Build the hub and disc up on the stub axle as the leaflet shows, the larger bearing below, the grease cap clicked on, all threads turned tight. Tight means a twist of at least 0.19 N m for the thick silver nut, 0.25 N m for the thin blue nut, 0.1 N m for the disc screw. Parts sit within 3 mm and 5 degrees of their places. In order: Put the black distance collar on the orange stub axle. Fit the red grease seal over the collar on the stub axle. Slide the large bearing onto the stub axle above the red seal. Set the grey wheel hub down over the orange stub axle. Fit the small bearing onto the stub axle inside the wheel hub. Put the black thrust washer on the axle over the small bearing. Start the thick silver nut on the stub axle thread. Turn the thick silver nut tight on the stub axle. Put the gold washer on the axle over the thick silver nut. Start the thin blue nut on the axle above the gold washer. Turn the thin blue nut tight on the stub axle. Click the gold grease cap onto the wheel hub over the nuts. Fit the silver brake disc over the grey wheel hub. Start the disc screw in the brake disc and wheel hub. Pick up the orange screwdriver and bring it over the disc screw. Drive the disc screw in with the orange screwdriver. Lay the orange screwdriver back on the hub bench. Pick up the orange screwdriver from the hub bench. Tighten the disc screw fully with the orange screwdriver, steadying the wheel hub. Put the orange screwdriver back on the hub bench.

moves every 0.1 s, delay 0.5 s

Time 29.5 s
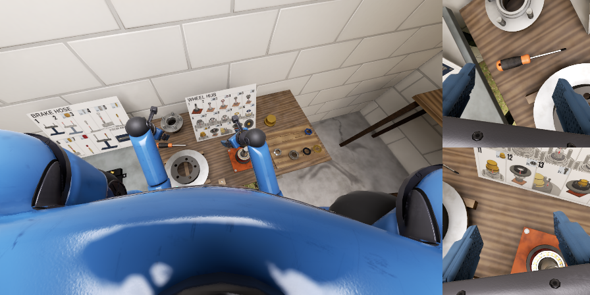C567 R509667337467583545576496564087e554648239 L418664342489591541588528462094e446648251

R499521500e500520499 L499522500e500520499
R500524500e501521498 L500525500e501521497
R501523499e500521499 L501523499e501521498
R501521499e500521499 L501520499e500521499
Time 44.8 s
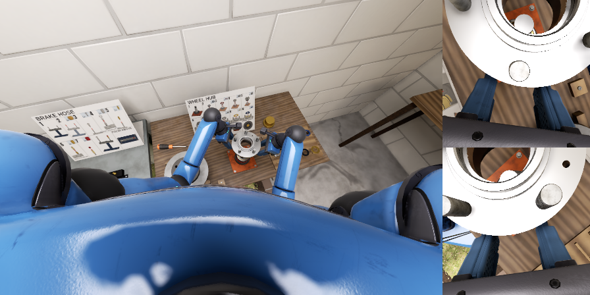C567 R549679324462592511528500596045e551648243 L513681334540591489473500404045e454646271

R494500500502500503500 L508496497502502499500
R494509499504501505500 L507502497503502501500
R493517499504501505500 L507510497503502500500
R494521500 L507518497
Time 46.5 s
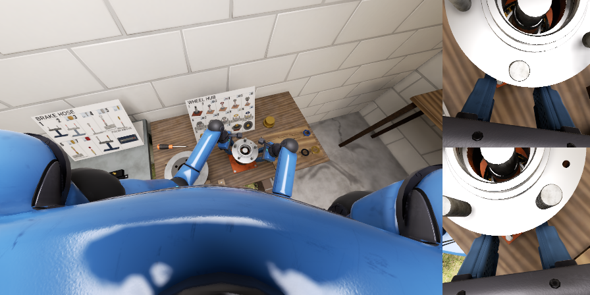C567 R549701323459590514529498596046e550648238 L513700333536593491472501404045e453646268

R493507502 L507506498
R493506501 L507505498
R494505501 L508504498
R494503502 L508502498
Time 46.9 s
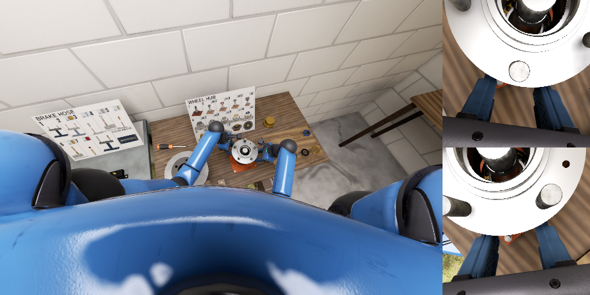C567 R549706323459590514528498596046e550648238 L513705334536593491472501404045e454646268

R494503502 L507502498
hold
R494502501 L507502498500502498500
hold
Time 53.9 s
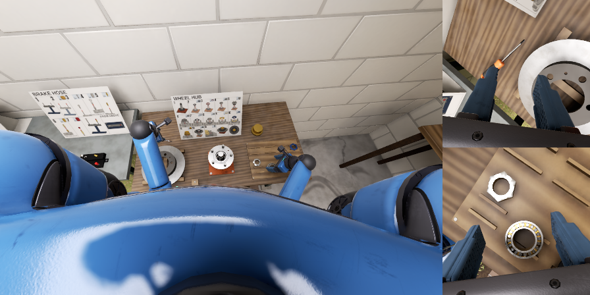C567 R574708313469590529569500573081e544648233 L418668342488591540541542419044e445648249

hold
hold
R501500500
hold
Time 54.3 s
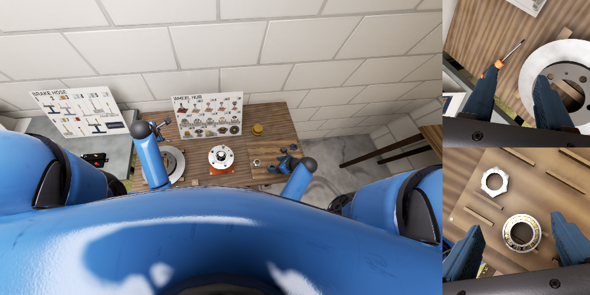C567 R575708313470590530571500571081e544648232 L418668342488591540541541419044e445648248

hold
hold
R501507499
R501516500
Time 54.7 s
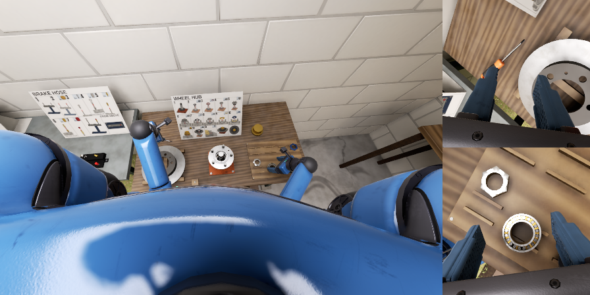C567 R575708313470590530571500571081e544648232 L418668342488591540541542419044e445648249

R501522500
R501524500
R501520500
R501513500
R500506499
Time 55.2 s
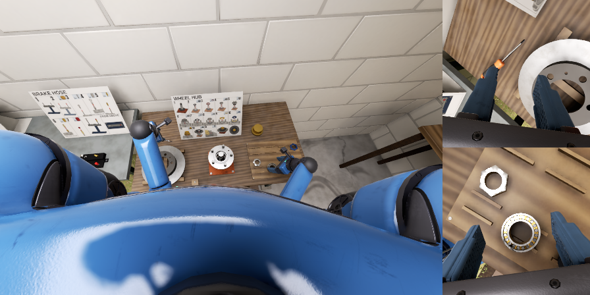C567 R575709313470590530571500571081e544648232 L418668342488591540541542419044e445648249

hold
hold
R500500500499500499471
hold
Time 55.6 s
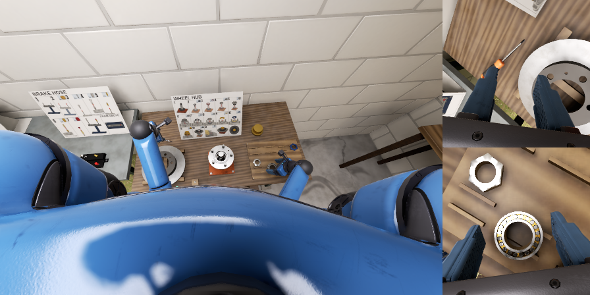C567 R576720313470590530571500571081e545648234 L418668342488591540541541419044e445648248

R500499500500500500500
R500499500
hold
R500500500
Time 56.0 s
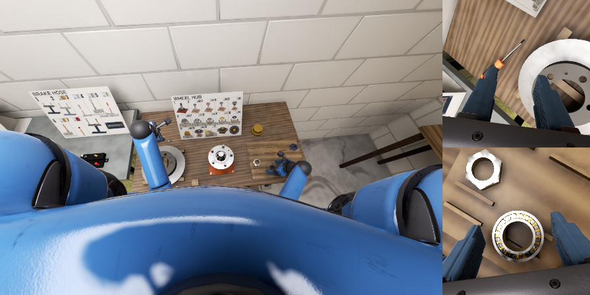C567 R576721313470591530571500571081e546648234 L418668342488591540541542419044e445648249

hold
hold
R500489500
R497477501
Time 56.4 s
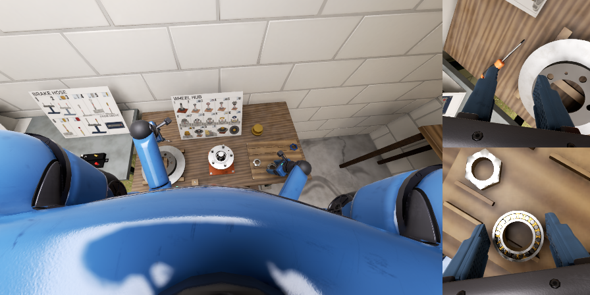C567 R576720313470591530571500571062e545648234 L418668342488591540541542419044e445648248

R486467503
R472462503
R463460505
R457462506501498501500
R455463506
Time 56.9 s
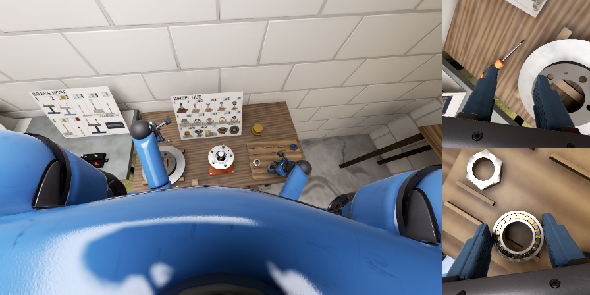C567 R576717313471591530571500571062e545648233 L418668342488591540541541419044e445648248

R455464506500498501500
R453468507
R451472508500498501500
R448478508
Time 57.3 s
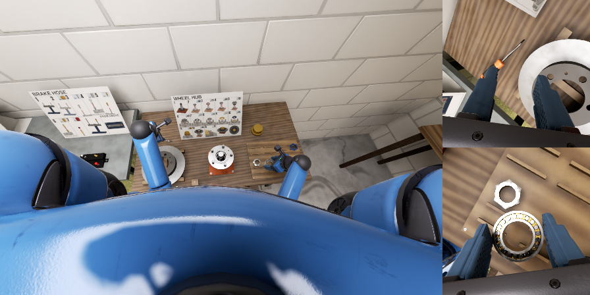C567 R563701315471591530570499571062e544647225 L418668342488591540541542419044e445648249

R444485508500498501500
R443492508
R443498509501498500500
R444503509
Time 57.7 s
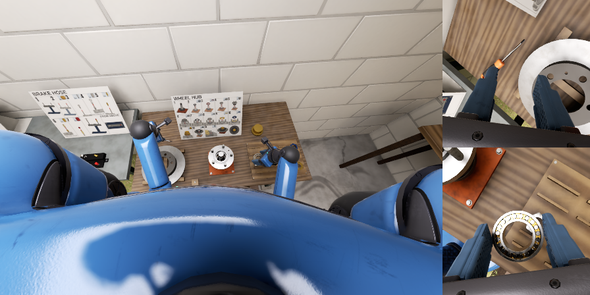C567 R545688318470591529569500573062e548646223 L418668342488591540541542419044e445648249

R447504508500499501500
R459504506500499501500
R472502505
R486500502
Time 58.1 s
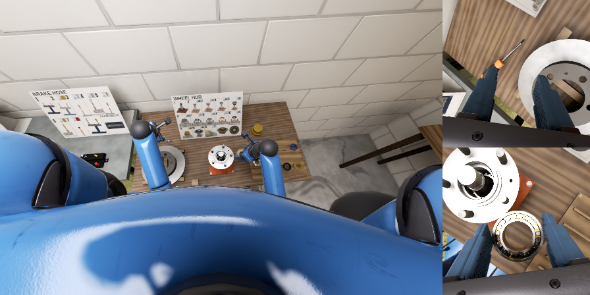C567 R521681321469591528567500574062e554648229 L418668342488591540541542419044e445648249

hold
hold
hold
hold
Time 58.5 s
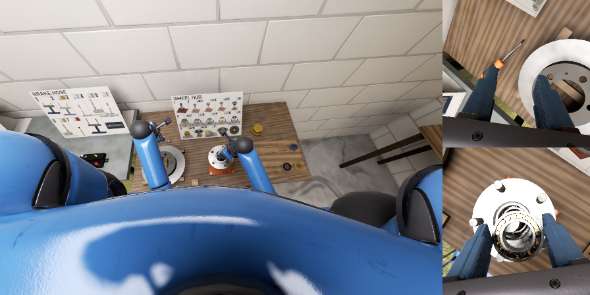C567 R498683324469591528565500576062e552648240 L418668342488591540541541419044e445648248

hold
R499500501
hold
hold
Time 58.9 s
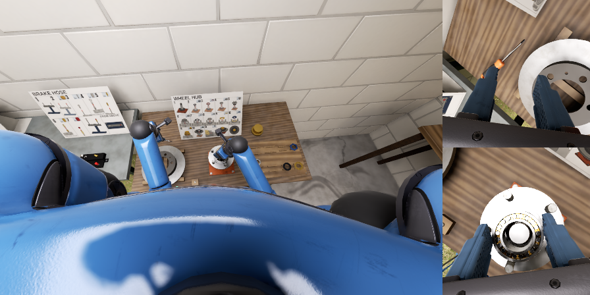C567 R496683325468591528565500576062e552649241 L418668342488591540541542419044e445648249

hold
R501506499
R501513499
R501516499
R500516500
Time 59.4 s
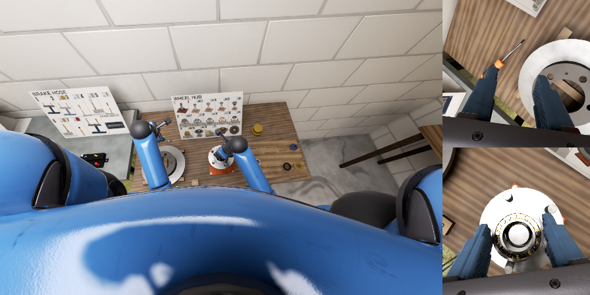C567 R495683325468591528565500576062e552649241 L418668342488591540541541419044e445648248

R500514500
R500512499
R500509499
R501507499
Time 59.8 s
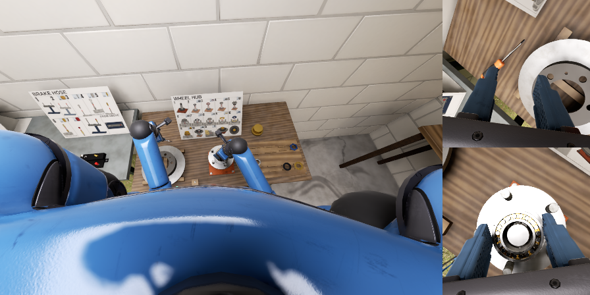C567 R496688325468591528565500576062e553649240 L418668342488591540541541419044e445648248

R501507500
R500508500
R500504500
hold
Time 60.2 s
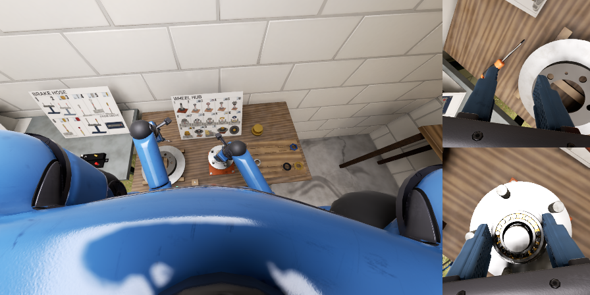C567 R496694325468591528565500576062e553648239 L418668342488591540541541419044e445648248

R500499500
hold
R500499500500499500512
hold
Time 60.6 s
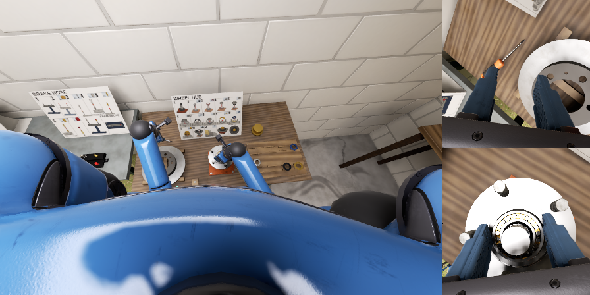C567 R496697325468591528565500576062e553648239 L418668342488591540541542419044e445648249

hold
R500500500
hold
hold
hold
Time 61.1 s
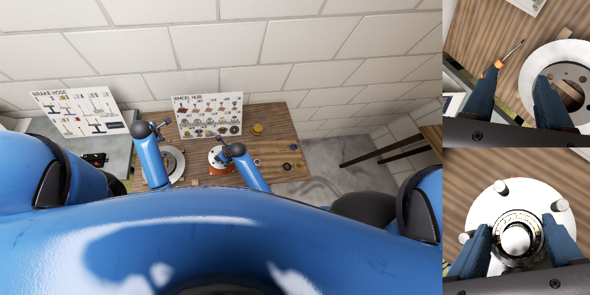C567 R496697325468591527565500576062e553648239 L418668342488591540541542419044e445648249

hold
hold
R500500499
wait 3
R501488500
R505477500500501500500
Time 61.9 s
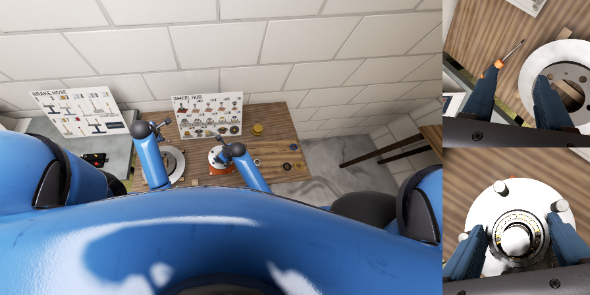C567 R496697325468591527565500576074e553648239 L418668342488591540541542419044e445648249

R523479499500504500500
R543487497499507499497
R555493496498509499500
R559498496499509499500
R560502496499509499500
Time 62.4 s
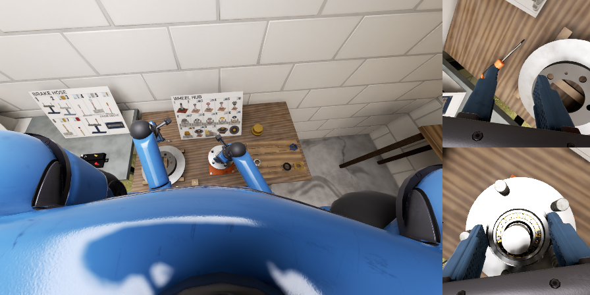C567 R496693325468591528565500576074e553648239 L418668342488591540541541419044e445648248

R560503496499510499500
R560505496499510499500
R559509496499510498500
R559513496499510498500
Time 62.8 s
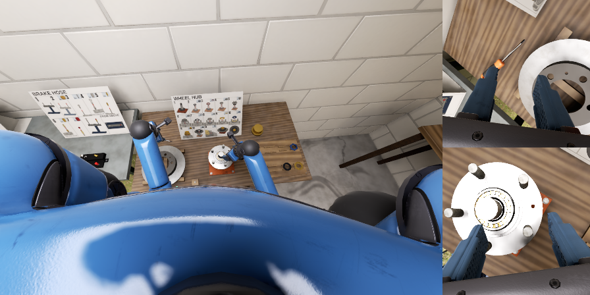C567 R515688323472591529573501569074e555648229 L418668342488591540541541419044e445648249

R559516496499510499500
R558519497499510499500
R557521497500510498500
R557523497500510498500
